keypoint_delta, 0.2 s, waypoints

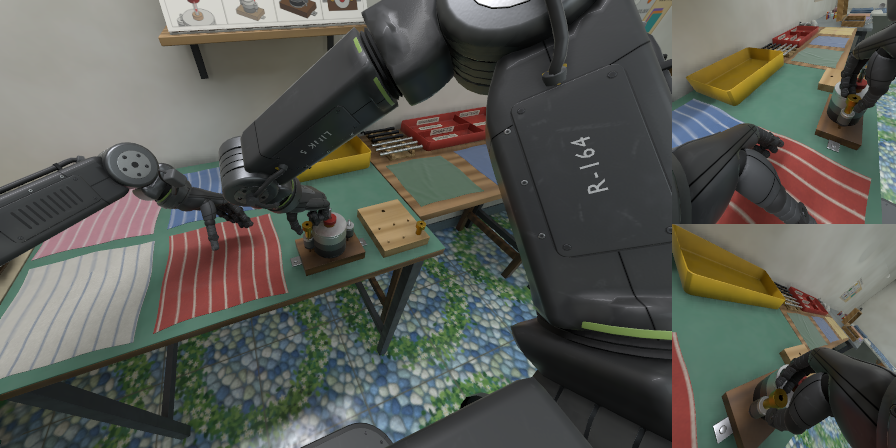R -57 359 356, 0 100 0, 66 0 75, 26, tips 13 19 105, 20 59 105, 5 58 105, -8 34 55, -18 32 50. L -213 383 354, 39 83 -41, -35 -28 -90, 81, tips 13 10 103, 18 -89 104, 3 -90 105, -11 -90 102, -24 -88 86. Base. Head -20 45. Camera 467, 0 71 71, 100 0 0

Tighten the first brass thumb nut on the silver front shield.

R500499500503499503497499496t501499500i500500500m500500500r500500500l500500500 L500500500501500500501500500 B500500500 E500500
